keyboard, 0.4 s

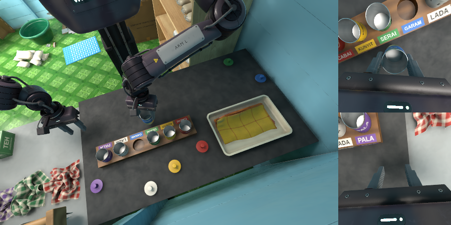R -443 584 203, 6 98 -19, -97 1 -26, 47. L -148 595 263, -3 98 -19, -99 0 16, 51. Base. Camera 693, -7 91 42, 100 8 0

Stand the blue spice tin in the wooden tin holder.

L> a48 f1 s48 e4 x10
